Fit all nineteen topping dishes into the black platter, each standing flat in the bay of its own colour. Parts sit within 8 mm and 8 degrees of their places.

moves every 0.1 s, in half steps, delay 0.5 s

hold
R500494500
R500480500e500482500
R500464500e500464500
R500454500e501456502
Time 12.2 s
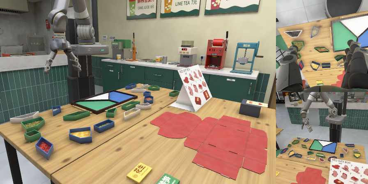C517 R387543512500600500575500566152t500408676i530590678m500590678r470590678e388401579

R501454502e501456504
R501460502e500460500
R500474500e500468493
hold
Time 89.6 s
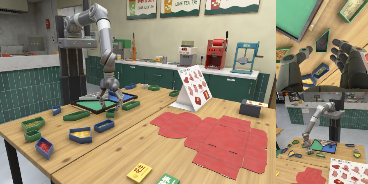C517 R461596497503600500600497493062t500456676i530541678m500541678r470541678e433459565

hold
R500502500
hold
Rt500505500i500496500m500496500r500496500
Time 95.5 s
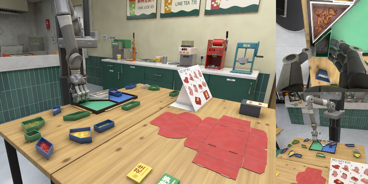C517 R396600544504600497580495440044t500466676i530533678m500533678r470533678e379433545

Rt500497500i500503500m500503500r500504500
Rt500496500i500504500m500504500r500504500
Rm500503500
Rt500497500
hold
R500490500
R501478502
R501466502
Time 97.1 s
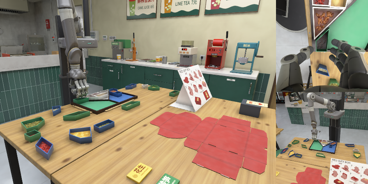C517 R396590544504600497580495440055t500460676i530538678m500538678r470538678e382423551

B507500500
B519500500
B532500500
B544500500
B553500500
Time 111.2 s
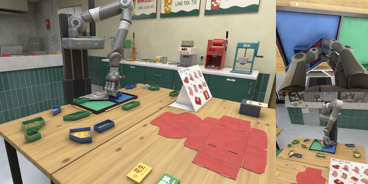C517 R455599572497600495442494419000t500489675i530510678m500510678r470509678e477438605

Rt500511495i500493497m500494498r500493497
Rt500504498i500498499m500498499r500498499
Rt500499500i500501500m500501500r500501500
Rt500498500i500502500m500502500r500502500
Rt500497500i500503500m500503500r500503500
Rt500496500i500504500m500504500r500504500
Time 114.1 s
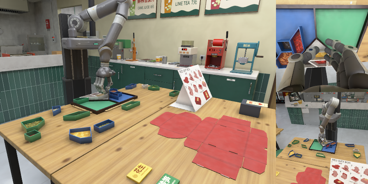C517 R434589556496600495433494426016t500479676i530519678m500518678r470518678e474434586

R400500420498516501500
R400500420498516501500
R401502419498516501500
R404504422500516503500
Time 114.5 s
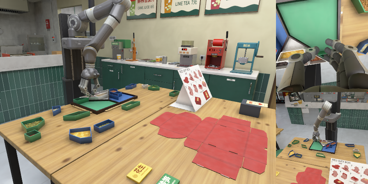C517 R413589538495600495425493434016t500479676i530519678m500518678r470518678e469441563

R413508431500514503500
R425514441498510501500
R446520455498508501500
R464522469500506500500
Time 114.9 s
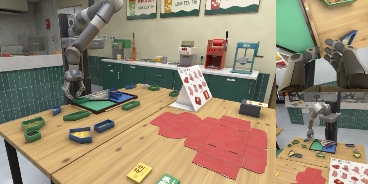C517 R391589520494600496418493443016t500479676i530519678m500518678r470518678e454446540

R484514485
hold
R501500502498500501500
hold
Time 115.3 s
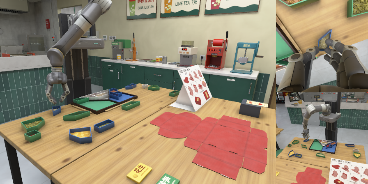C517 R373592506493600496413492451016t500479676i530519678m500518678r470518678e441451527

hold
hold
R500508500
R498520501498502501500
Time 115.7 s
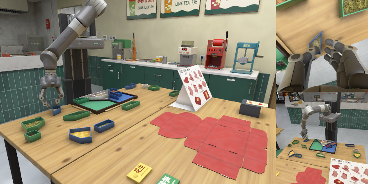C517 R369594503493600497412493453016t500479676i530519678m500518678r470518678e439453525

R498528501
R501530502
R500524500
R500516500
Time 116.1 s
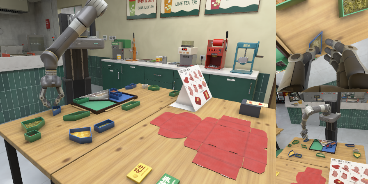C517 R369594503493600496412492453016t500479676i530519678m500518678r470518678e439454525

R500508500
hold
R500500500
Rt500504500i500496500m500496500r500496500
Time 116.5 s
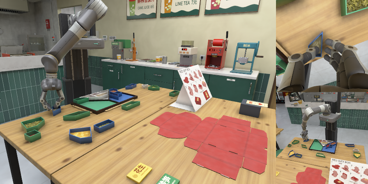C517 R369600503492600496412491454016t500479676i530519678m500518678r470518678e439459524

Rt500505500i500495500r500495500
Rt500505500i500495500m500496500r500495500
Rt500505500i500495500m500495500r500495500
Rt500505500i500495500r500495500
Rt500505500i500495500m500495500r500495500
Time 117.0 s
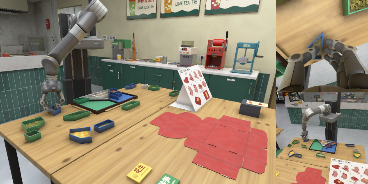C517 R369602503492600496412491454016t500479676i530519678m500518678r470518678e439460523

Rt500505500i500495500m500495500r500495500
Rt500501500i500499500m500498500r500499500
Rt500507497i500497498m500498499r500496498
Rt500513493i500493496m500495497r500493496
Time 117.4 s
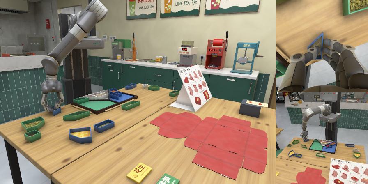C517 R369602503492600496412491454004t500485676i530513678m500513678r470512678e439460524

Rt500518491i500491496m500492496r500491496
R500498500
R500486500i500491496r500491496
R500472500
R500452500
R500440503
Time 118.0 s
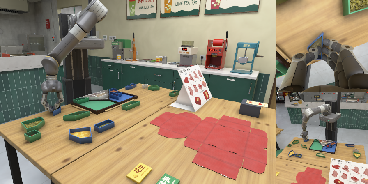C517 R369602503492600496412491454000t500488676i530510678m500510678r470509678e439460524

R506454508502492499500
R516476515502482499500
R532486529500468500500
R549488546500454500500
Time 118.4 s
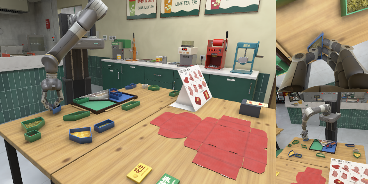C517 R369596503492600496412491454000t500489675i530510678m500510678r470509678e440455525

R566492561500438500500
R577498572500426500500e573504567
R583500577500420500500
R586500581500416500500
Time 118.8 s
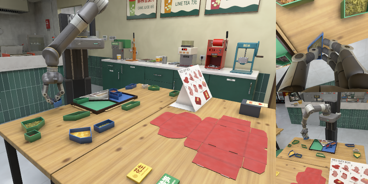C517 R373589507493600495419492442000t500489675i530510678m500510678r470509678e442447529

R587500582502414499500
R587500582502412499500
R588500584500412500500
R588500584500414500500
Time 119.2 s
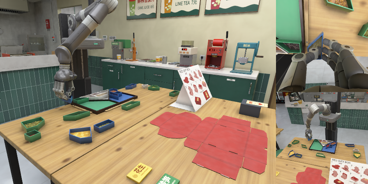C517 R389588522497600492460491409000t500489675i530509678m500510678r470509678e458447543

R587502582502414499500
R562502559502436499500e518498594
R526502525502472499500
hold
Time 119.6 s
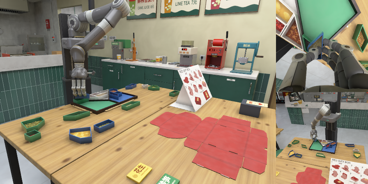C517 R409588540502600491525491404000t500489675i530509678m500510678r470509678e474450570

hold
hold
hold
B493500500
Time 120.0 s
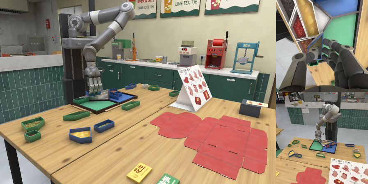C517 R422588553505600493565491425000t500489675i530509678m500510678r470509678e480450591

B482500500
B475500500
B479500501
hold
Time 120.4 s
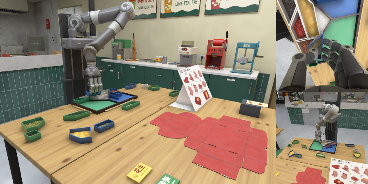C517 R422588552506600494565492424000t500489675i530509678m500510678r470509678e479450590

hold
hold
hold
hold
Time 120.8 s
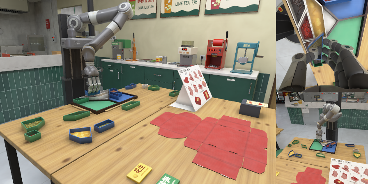C517 R417588560506600494565491424000t500489675i530509678m500510678r470509678e475450597

hold
hold
hold
hold
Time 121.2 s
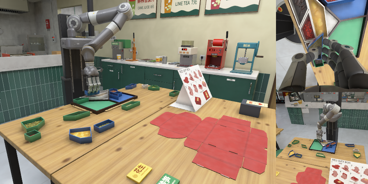C517 R417588559506600494565492424000t500489675i530509678m500510678r470509678e475450598

hold
R506500505500494500500
R515500514500484500500
R530500527500470500500
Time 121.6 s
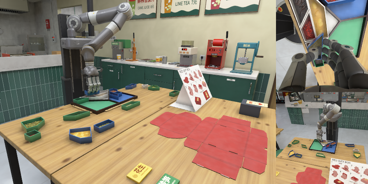C517 R417588559506600494565492424000t500489675i530509678m500510678r470509678e475450598

R546498541500456500500
R563498557500438500500
R576498571500426500500
R581500574500420500500e480474613
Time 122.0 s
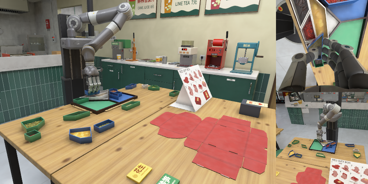C517 R418588560506600494567492427000t500489675i530509678m500510678r470509678e475450599

R583500573500420500500e473472600
R581500571502420499500e470474593
R581500571502420499500e467476582
R583500573499420498500e465476569
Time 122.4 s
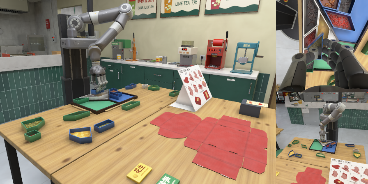C517 R432588573508600497593492465000t500489675i530509678m500510678r470509678e474447622

R581502571499422498500
R573504563502430499500
R561506554502442499500
R546506541502456499500
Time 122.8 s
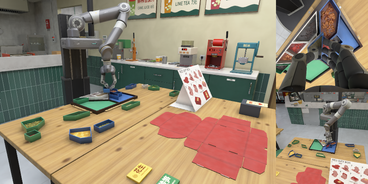C517 R450588589508600503596492526000t500489675i530509678m500510678r470509678e468441643

R530508527500470500500
R516504511500486500500
hold
R500500500
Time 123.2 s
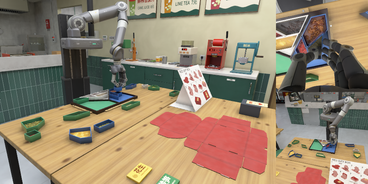C517 R466589603506600507570491571000t500489675i530509678m500510678r470509678e462438653

hold
hold
hold
hold
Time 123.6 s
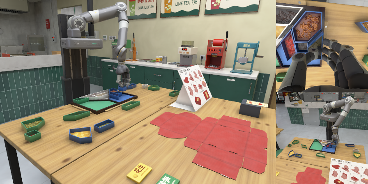C517 R470590607505600507559491580000t500489675i530509678m500510678r470509678e461438654

R497500500498498501500
R497504500
R497510500498498501500
R497514500
R498518497
R496520495
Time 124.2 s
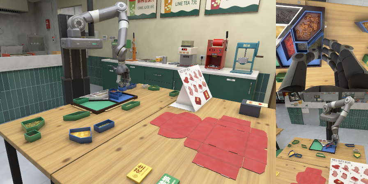C517 R470590607505600507559491580000t500489675i530509678m500510678r470509678e461438655

R498522497
R499520498
R498516501
R497512502
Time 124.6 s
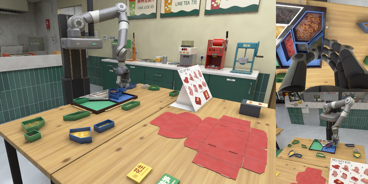C517 R470593607504600507558492581000t500489675i530509678m500510678r470509678e462441655

R500508503
R500506503
R498504501
hold
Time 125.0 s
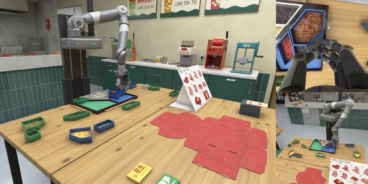C517 R469598606504600507558492581000t500489675i530509678m500510678r470509678e464446655

hold
Rt500512495i500493498m500494498r500493498
Rt500504498i500498499m500498499r500498499
Rt500499500i500501500m500501500r500501500
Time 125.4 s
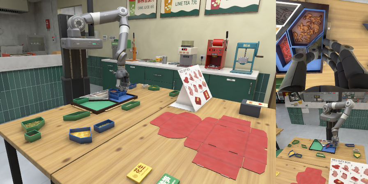C517 R469600607504600507558492581000t500489675i530509678m500510678r470509678e464448656

Rt500498500i500502500m500502500r500502500
Rt500497500i500503500m500503500r500503500
Rt500496500i500504500m500504500r500504500
Rt500495500i500505500m500505500r500505500
hold
Rr500503500
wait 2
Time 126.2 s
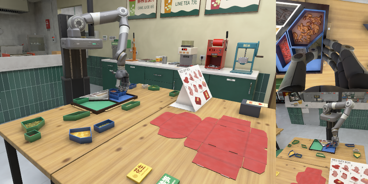C517 R469600607504600507558492581004t500485676i530512678m500512678r470512678e464448656

hold
R500494500
R500486500
R499476498
